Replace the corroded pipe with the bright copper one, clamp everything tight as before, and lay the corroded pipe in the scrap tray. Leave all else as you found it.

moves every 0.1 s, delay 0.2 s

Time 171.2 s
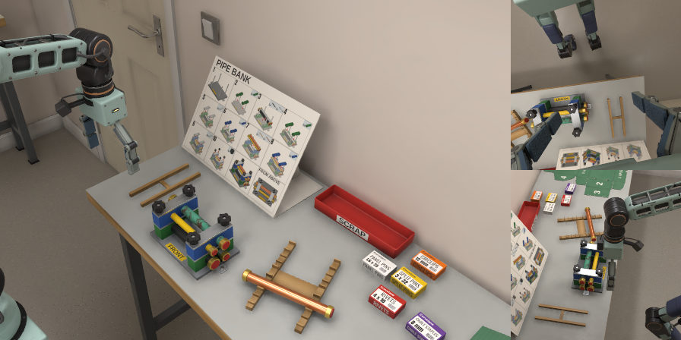C539 R420687490500600500425500566138e375603416

hold
R500498500
R500493500e500493500
R500486500e500485500
R500480500e500480500
R500476500e500479500
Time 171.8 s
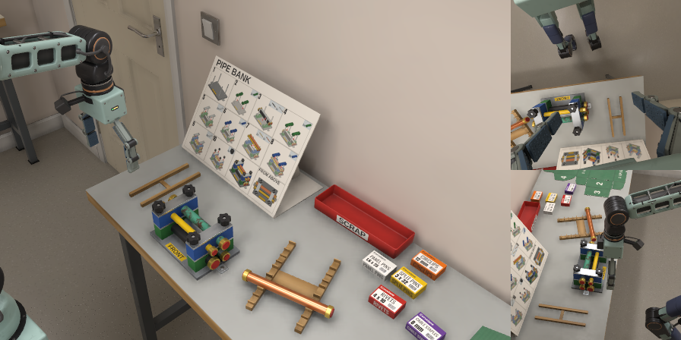C539 R420686490500600500425500566138e375602416

R500475500e500479499
R500478500e500479500
R500478500e500479500
R500480500e500479500
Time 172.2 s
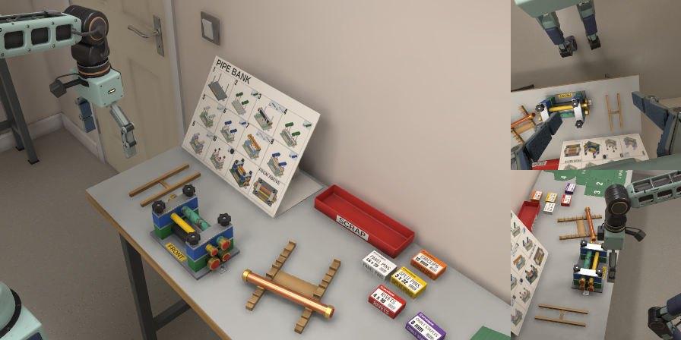C539 R420674490500600500425500566138e375593416

R500479500e500479500
R500480500e500479500
R500480500e500480500
R500480500e500480500
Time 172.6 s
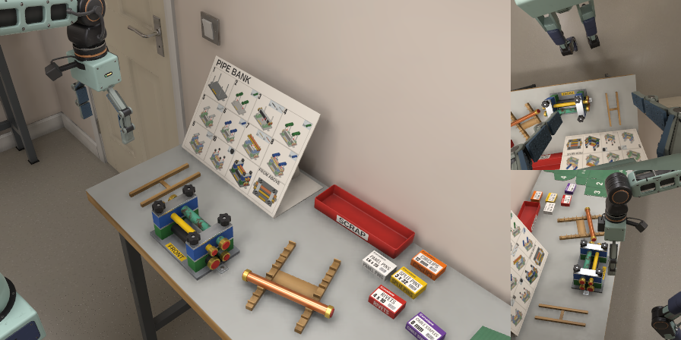C539 R420665490500600500425500566138e375583416

R500479500e500479500
R500480500e500479500
R500484500e500480501
R500489500e500482501
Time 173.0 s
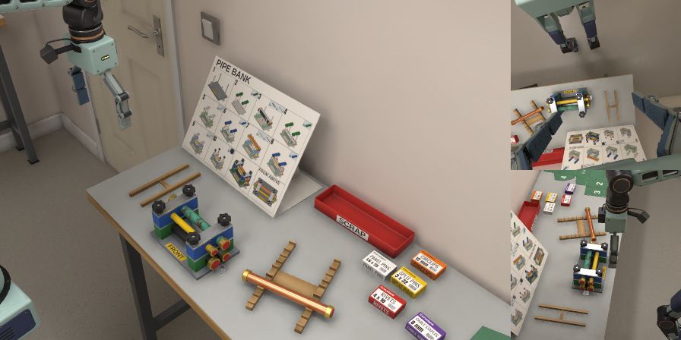C539 R420656490500600500425500566138e375574416

hold
hold
hold
hold
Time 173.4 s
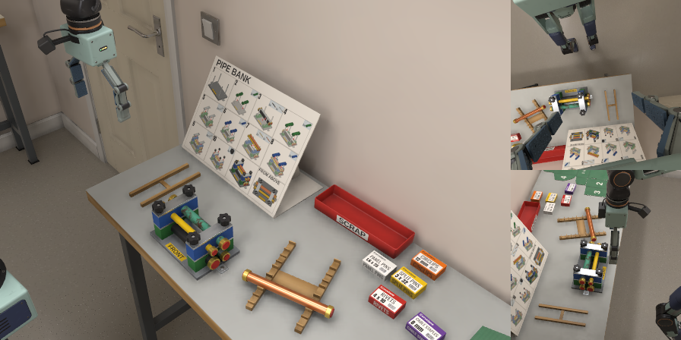C539 R420652490500600500425500566138e375567416

hold
R500499500
B500498500
B501494500
B502490500
B502487500
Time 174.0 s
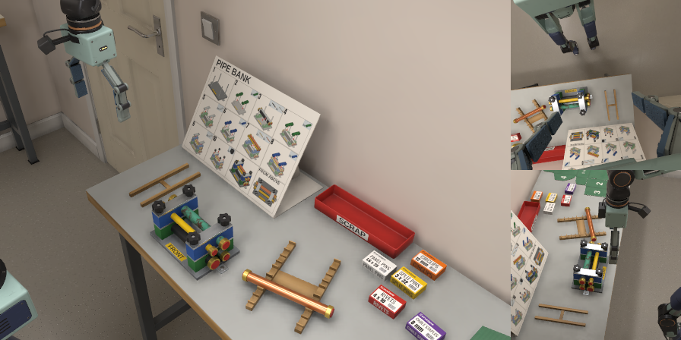C539 R420652490500600500425500566138e375568416

B503483500
B503479500
B504476500
B505473500
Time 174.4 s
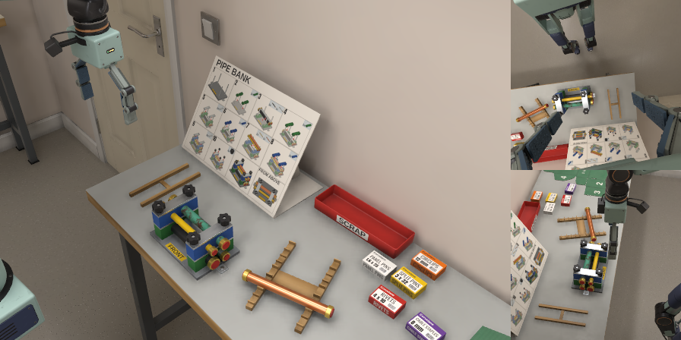C539 R425652487500600500425500566138e380568413

B505470500
B505468499
B505466499
B506464500
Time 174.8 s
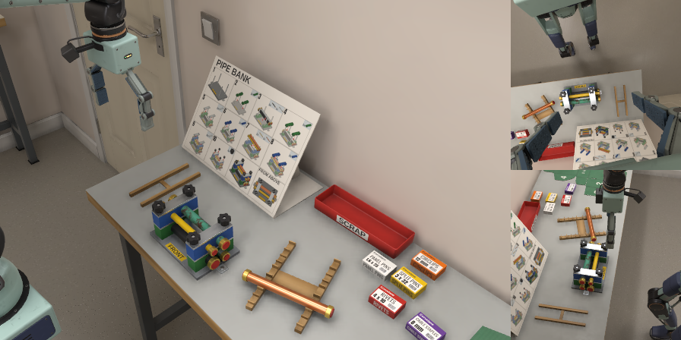C539 R433652482500600500425500566138e390568407

B506463500
B506463500
B506463500
B507462500
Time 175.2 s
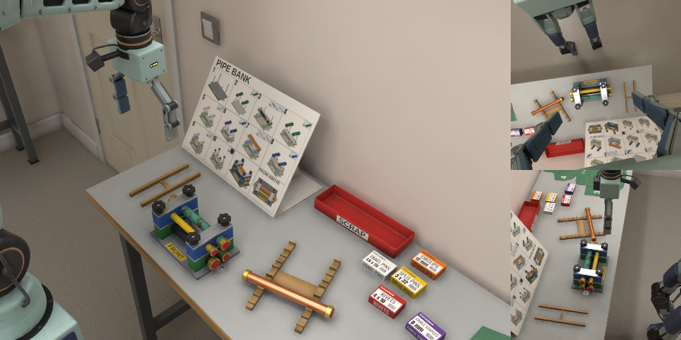C539 R449652473500600500425500566138e404568399

B507463500
B506463500
B505465499
B505466499
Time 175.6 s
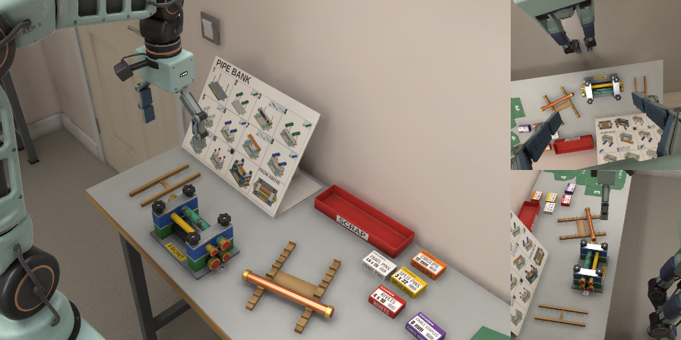C539 R463652464500600500425500566138e418568390

B505468500
B505471500
B505474500
B504477500
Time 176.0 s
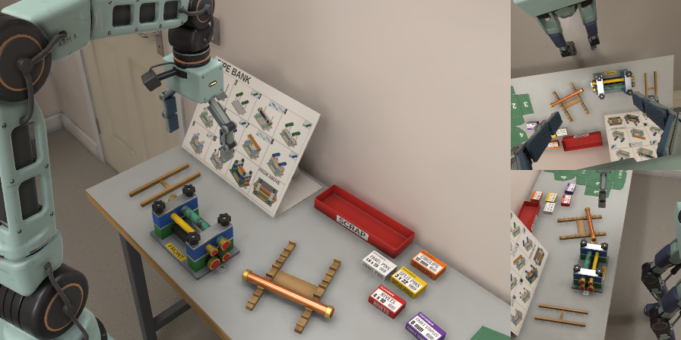C539 R476652456500600500425500566138e431568382

B503480500
B503484500
B502487500
B501491500
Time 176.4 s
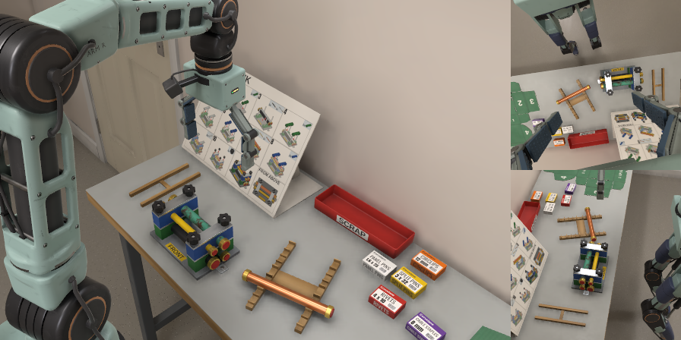C539 R485652450500600500425500566138e440568376

B501495500
hold
hold
hold
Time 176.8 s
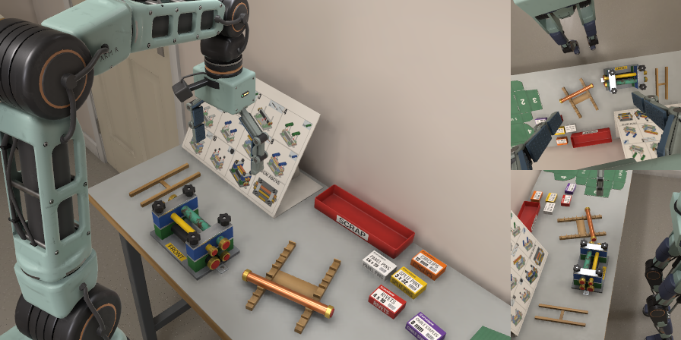C539 R489652448500600500425500566138e444568374

hold
hold
R493508503500522500460
R486517505500544500460
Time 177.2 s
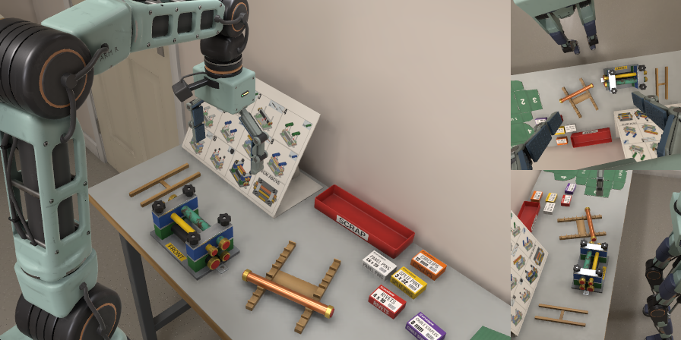C539 R489652448500600500425500566138e444568374

R483521506500551500460
R484520506500551500460
R484520506500552500460
R484520506500551500460
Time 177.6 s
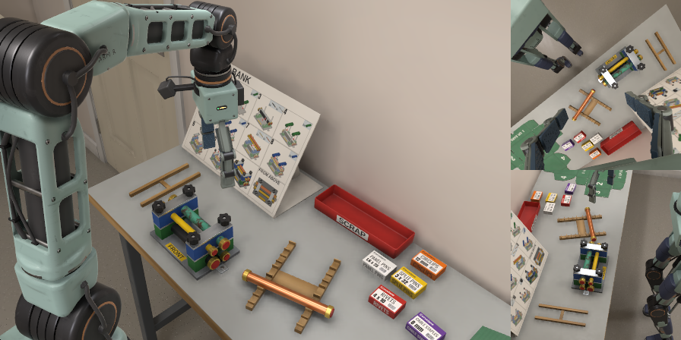C539 R483659451500600500477500597112e443568375

R484521506500551500460
R484523505500552500469
R485526505500552500500
R485529505501552500500
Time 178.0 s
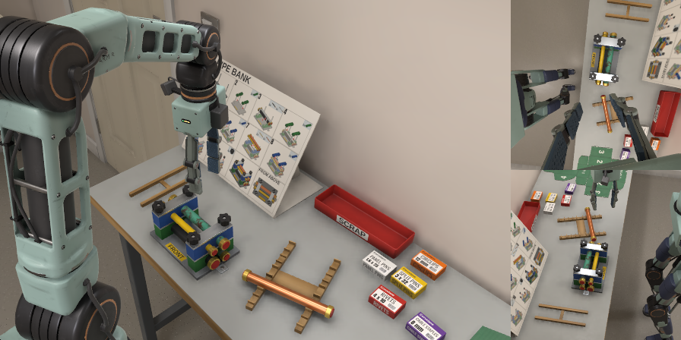C539 R476668453500600500552500585054e443568377

R486535505501552500500
R488539505500551500500
R491544504500546500500
R494546503500538500500
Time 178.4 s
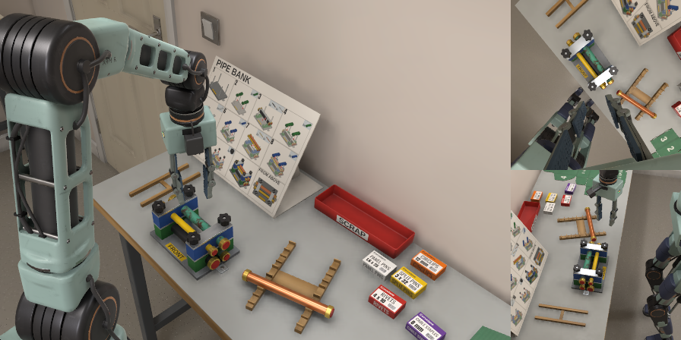C539 R470682455500600500597500524045e443569382

R496541500500528500500e494509527
R498531500501517500500e486508524
R499517500501508499500e489505514
hold
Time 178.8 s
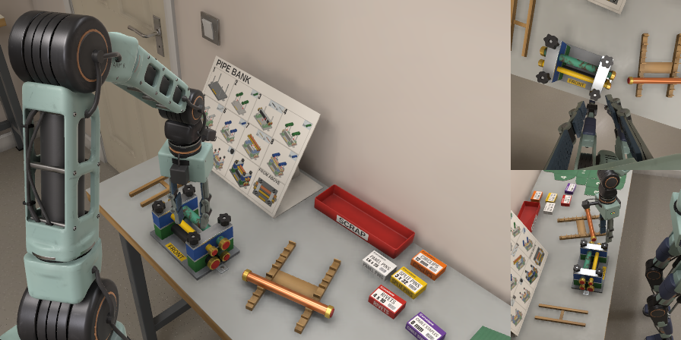C539 R468701456499600499596500473045e443573394

hold
R501499500500500500500
R500501500
R500510501e498504509
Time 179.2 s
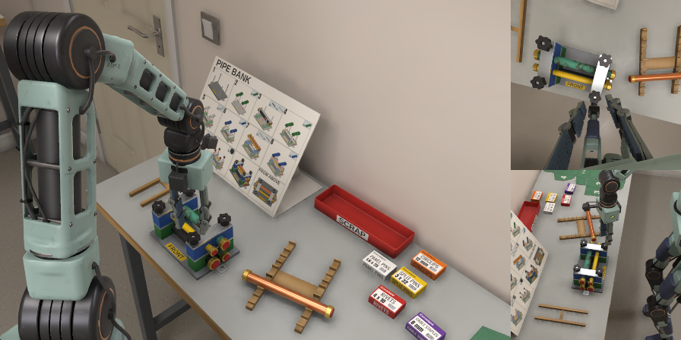C539 R468704456500600500595500469045e441574398

R500519502e495508517
R500522502e494509519
R500519501e495508516
R500511500e497505509
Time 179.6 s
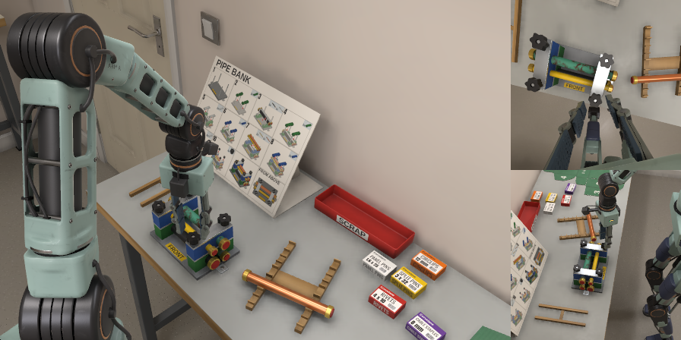C539 R468709457500600500595500469045e440576402

Re499502503
R500500500
hold
R500500500500500500476
R500501500
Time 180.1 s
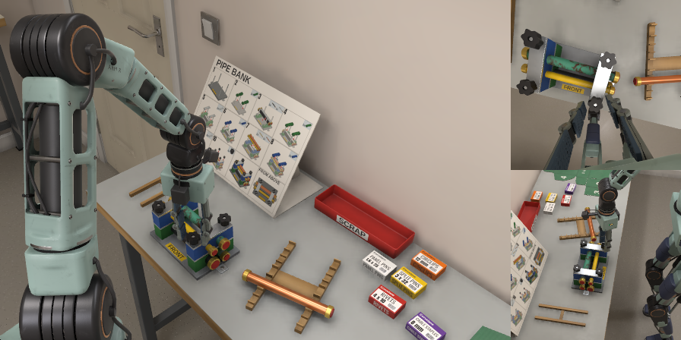C539 R468713457500600500595500469045e438578406

R499501500500496500500e496501502
R499501500500476500500e499501501
R500500500500454500500
R500500500500444501500
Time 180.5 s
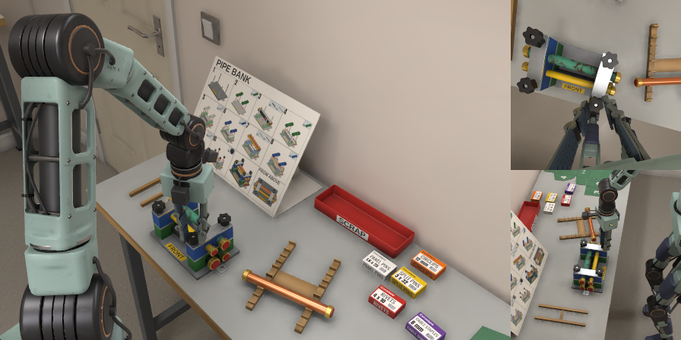C539 R468714457500600500597500475030e438578407

R500500500500442501500
R500500500500442501500
R500500500500442501500
R500500500500443501500
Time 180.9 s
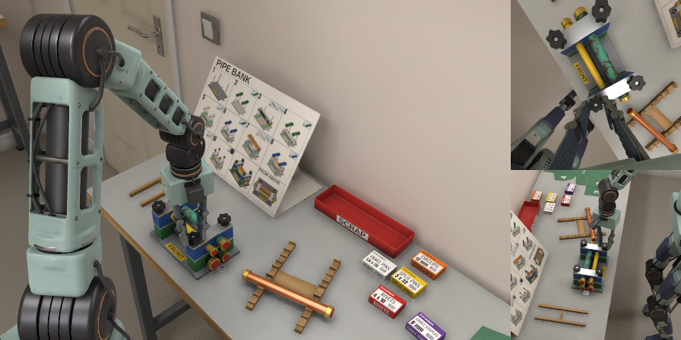C539 R468714457501600500583500556029e442578405

R500500500500443501500
R500500500500443501500
R500500500500443501500
R500500500500443501500
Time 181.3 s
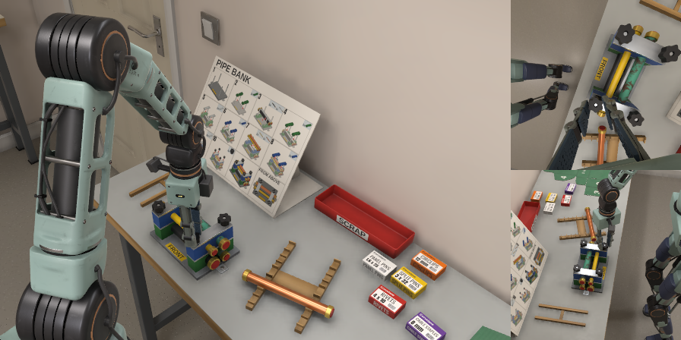C539 R468714457501600500510500599029e447577403

R500500500500443501500
R500500500500443501500
R500500500500443501500
R500500500500442501500
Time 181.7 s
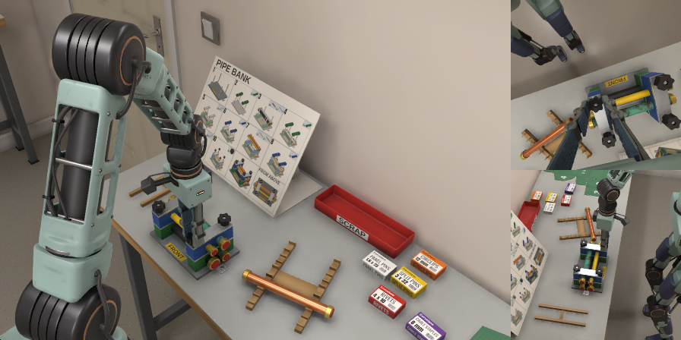C539 R468714457500600500431500572029e453577401

R500500500500442501500
R500499500500442501500
R500499500500442501500
R500499500500442501500
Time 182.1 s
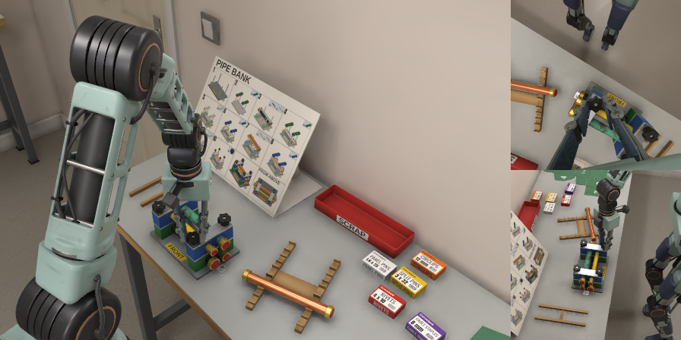C539 R468714457500600500400500493029e459578400

R500499500500443501500
R500499500500443501500
R501499500500442501500
R501499500500442500500
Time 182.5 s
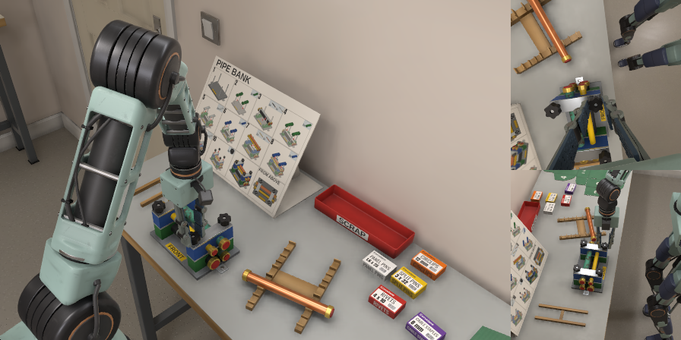C539 R468714457500600500441500419029e465579398

R501499500500442500500
R501499500500442500500
R501499500500443500500
R501499501500443500500
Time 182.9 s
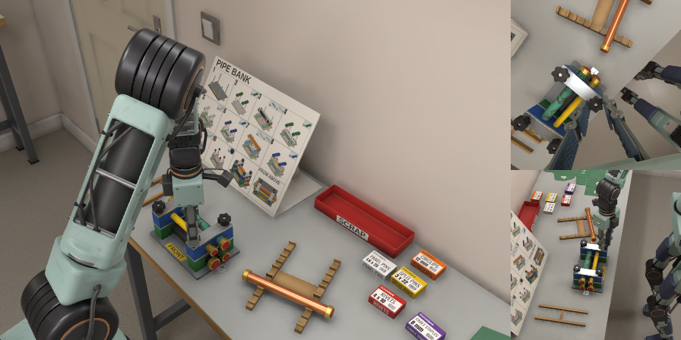C539 R467714457500600500526500403029e473581396

R501499501500443500500e527513493
R501499501500442500500
R501499501500446501500
R501499501500466501500
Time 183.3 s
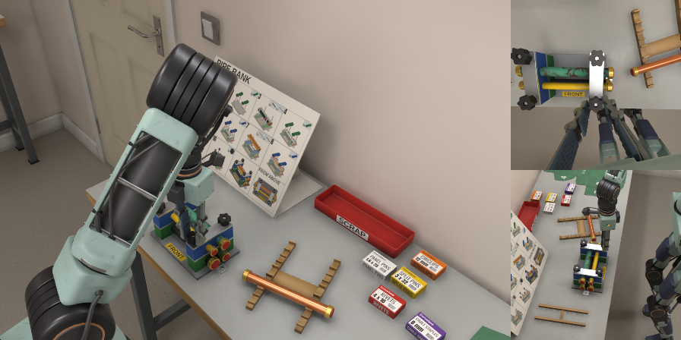C539 R467714457500600500585500447029e482585393

hold
hold
hold
R501499501501502500510
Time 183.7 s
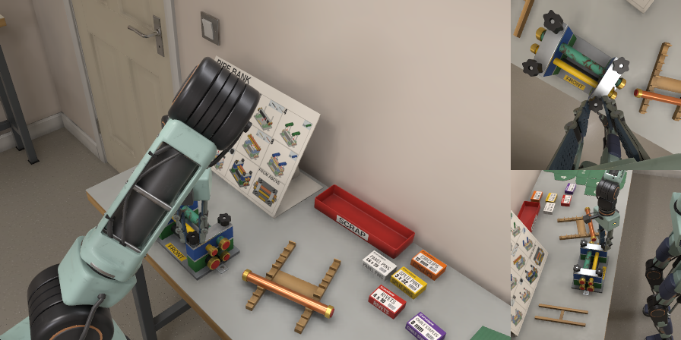C539 R468714457500600499600500497029e489589392

R501499501501508500509
R500500500500528501500
R499500499499547501500
R499500499499556500500
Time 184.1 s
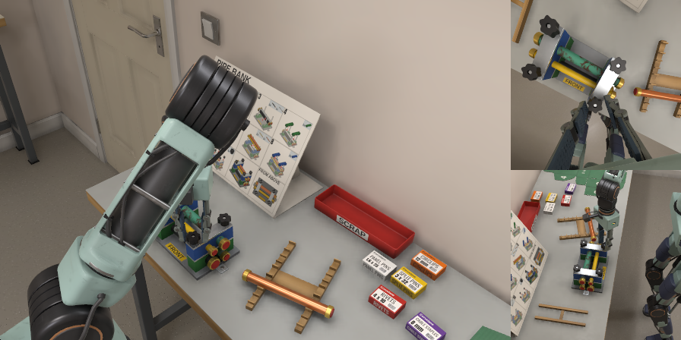C539 R468713457500600500599500487038e488588392

R499500500500557500500
R500500500500557500500
R500500500500557500500
R499500500499557499500
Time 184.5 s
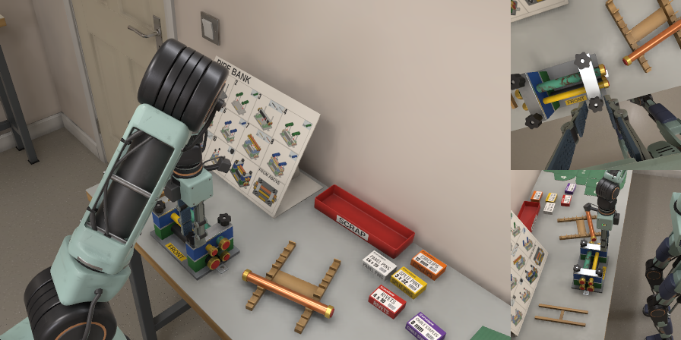C539 R468713457500600500556500417038e479584394

R500500500499557500500
R500500500500556500500
R500500499500556500500
R500500500499558499500
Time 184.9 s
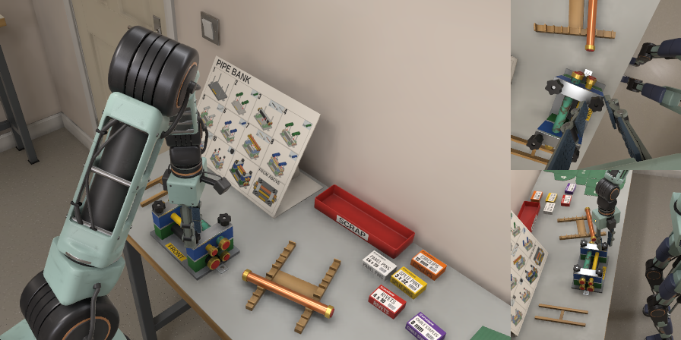C539 R468713457500600500474500404038e471580396

R500500500499557499500
R500500500500557500500
R500500500500556500500
R500500500500557500500
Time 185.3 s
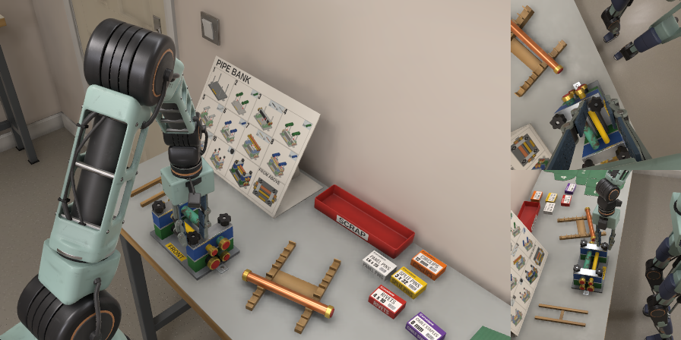C539 R468713457500600500414500449038e463578398

R500500500500557500500
R500500499499557500500e490499503
R500500500499557500500
R500500500499558499500
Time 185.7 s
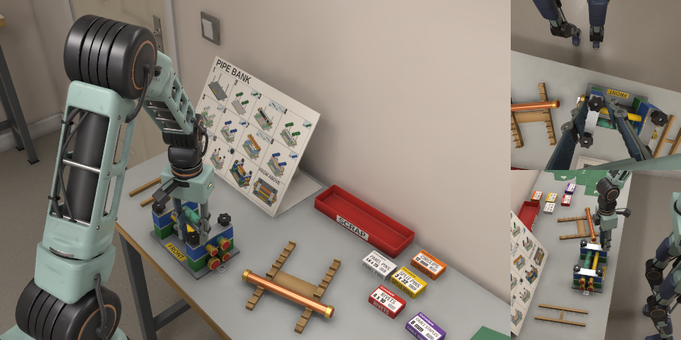C539 R468713457500600500409500542038e457577400

R500500500500557499500
R500500500500557500500
R500500500500557500500
R500501500499558499500
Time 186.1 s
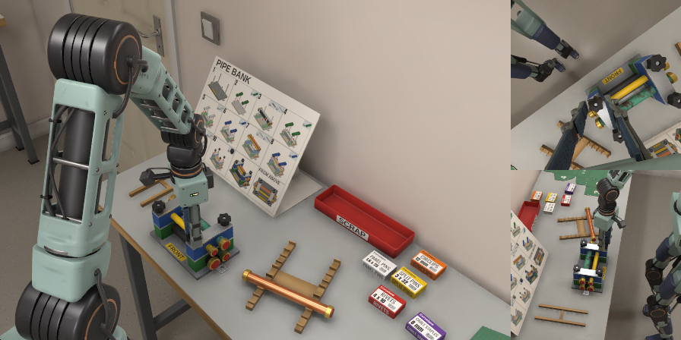C539 R468713457500600500474500596038e452577402

R500501500499557499500
R500500500500557500500
R500499500500557500500
R500500500500558499500
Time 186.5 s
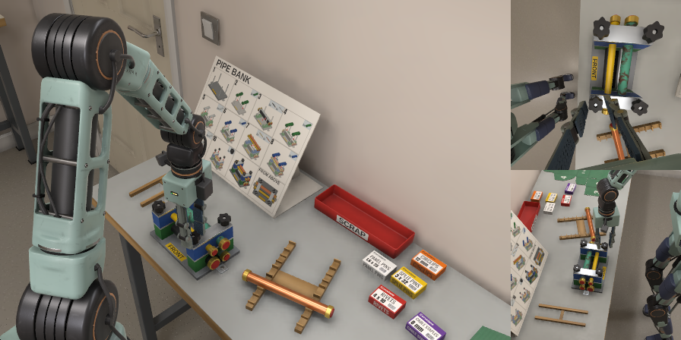C539 R468713457500600500557500582038e446577404

R500500500500557499500
R500500500500556500500
R500500500500552500500
R500501500499533499500
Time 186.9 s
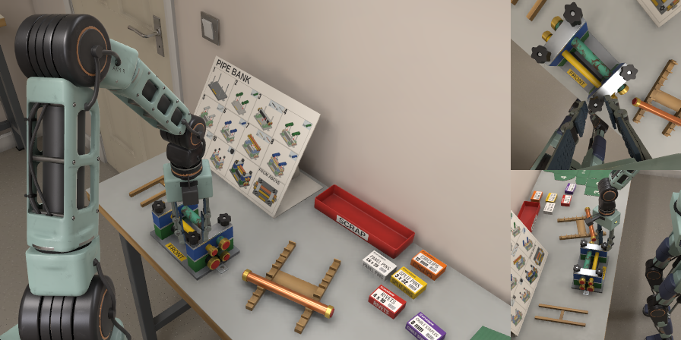C539 R468713457500600500600500509038e440578405

hold
R500500500500502500500
hold
hold
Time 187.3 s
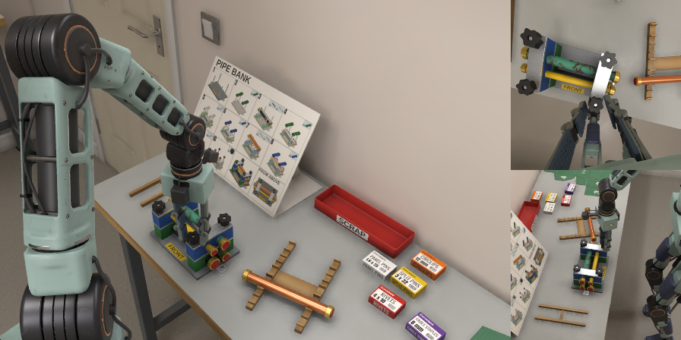C539 R468713457500600500595500469038e436579407

R500500500500497500483
R500500500500492500500
R500500500500473500500
R500500500500453500500
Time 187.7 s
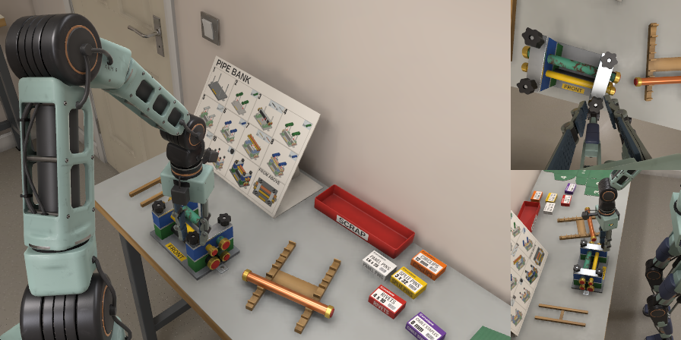C539 R468713457500600500595500470037e437578407

R500500500500445501500
R500500500500443501500
R500500500501442501500
R500500500500443501500
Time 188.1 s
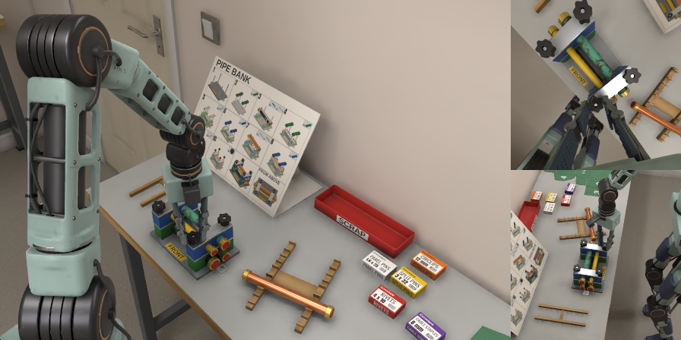C539 R468713457500600500592500539030e441578406

R500500500500444501500
R500500500500444501500
R500500500500443501500
R500500500500442501500
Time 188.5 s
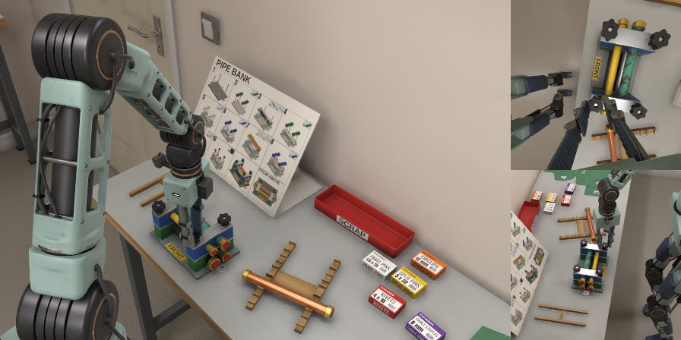C539 R468713457500600500529500596030e446577403

R500500500500443501500
R500500500500443500500
R500500500500443500500
R500500500500443501500
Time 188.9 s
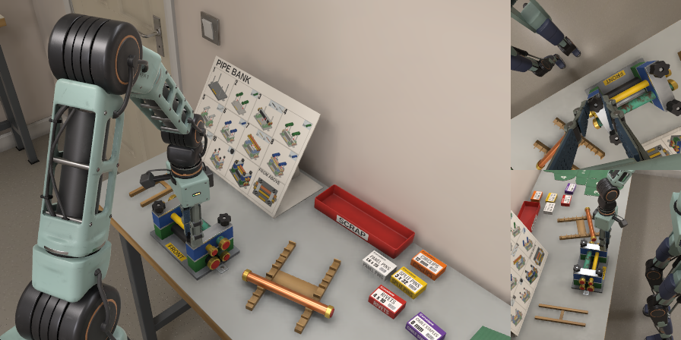C539 R468713457500600500445500584030e452577402

R500500499500443501500
R500500499500442501500
R500500499500442501500
R500500499500443501500
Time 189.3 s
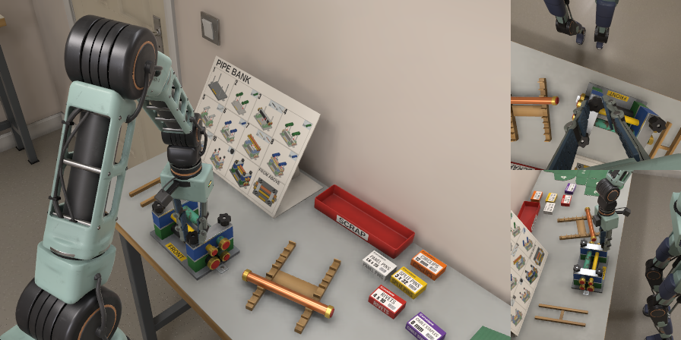C539 R468713457500600500401500513030e457577400

R500500499500444501500
R500500499500442501500
R500500500500443501500
R500500500500443501500
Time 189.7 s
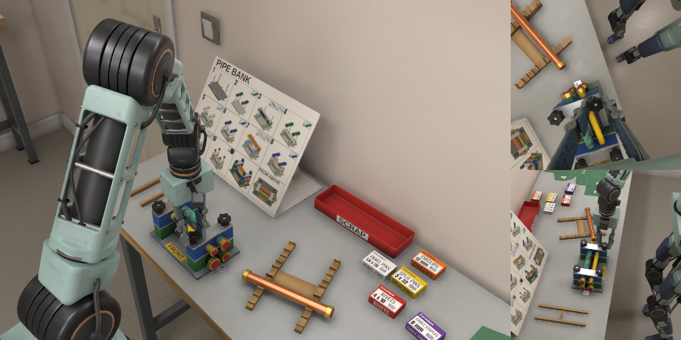C539 R468713457501600500426501432030e463578398

R500500500500443501500
R500500500500442501500e523508495
R500500500500443500500
R500500500500443500500
